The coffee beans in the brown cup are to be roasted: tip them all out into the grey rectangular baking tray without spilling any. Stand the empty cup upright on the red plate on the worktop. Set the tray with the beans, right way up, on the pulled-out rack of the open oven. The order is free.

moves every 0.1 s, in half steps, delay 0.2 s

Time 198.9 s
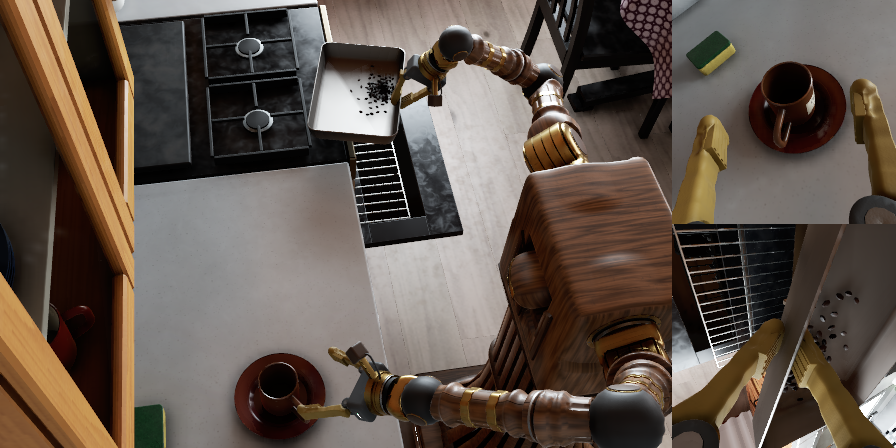C556 R537839565451587504414450508003e623836576 L492818383425555537543500590100e598747341

R609524615503476501500e585484477
R594542608503478501500
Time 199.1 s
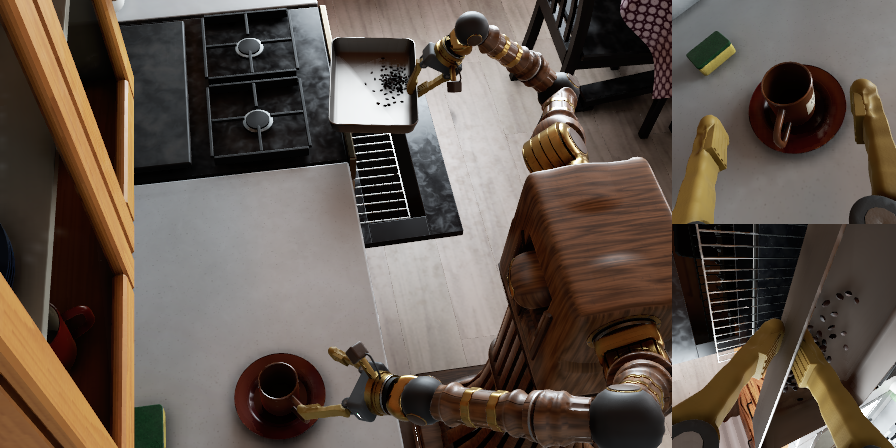C556 R547840574450587499413450501003e633840572 L492818384425555537543500590100e598747341

R580560598503482501500
R559584585501488502500
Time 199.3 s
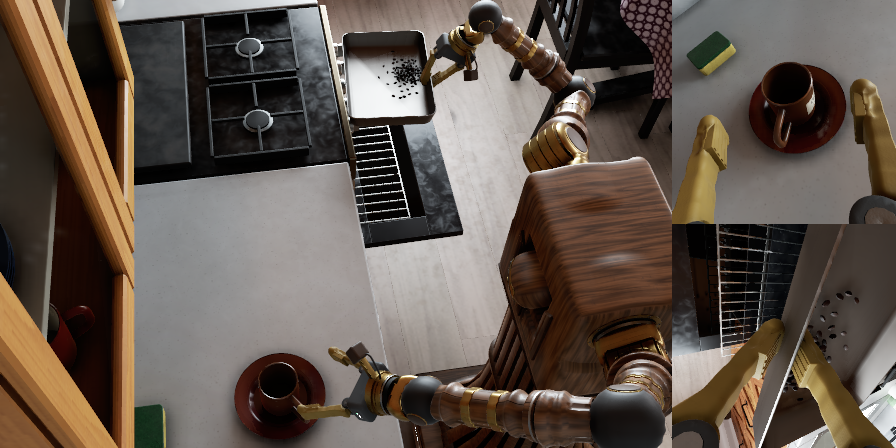C556 R555842583451587496413451494003e641840570 L492818383425555537543500590100e598747341

R541606570501492502500e515524482
R523626555e502532482
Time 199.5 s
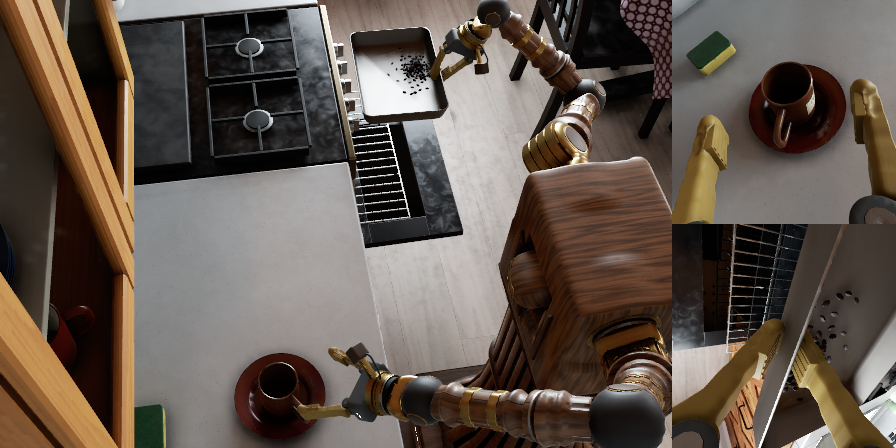C556 R561847591451587493414451490003e647840567 L492818383425555537543500590100e598747341

R509642546e494538483
R498648535e484540485
